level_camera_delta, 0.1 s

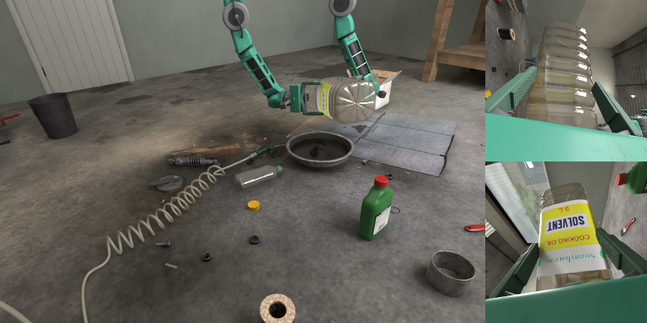R 264 382 1078, 62 -18 -76, -1 97 -24, 104. L 398 378 1086, -53 -22 -82, -3 -96 28, 104. Base. Camera 772, -5 51 86, 100 9 0

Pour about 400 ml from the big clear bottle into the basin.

R511490502495498498500 L492494503495503501500 B500500500
